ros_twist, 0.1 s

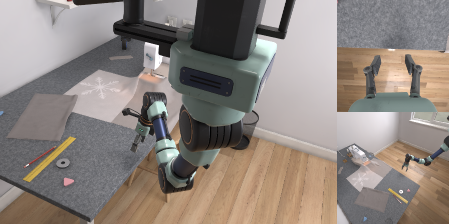R 360 -333 120, 26 2 -96, 7 -100 0, 62. Base. Camera -139 588 969, 32 -78 -55, -90 -42 8

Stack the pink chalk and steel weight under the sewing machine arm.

twist: {linear: {x: 0.133, y: 0.192, z: -0.046}, angular: {x: 0.04, y: -0.45, z: 0.11}}
gripper: {position: 0.062}
cmd_vel: {linear: {x: 0.000, y: 0.000}, angular: {z: 0.00}}
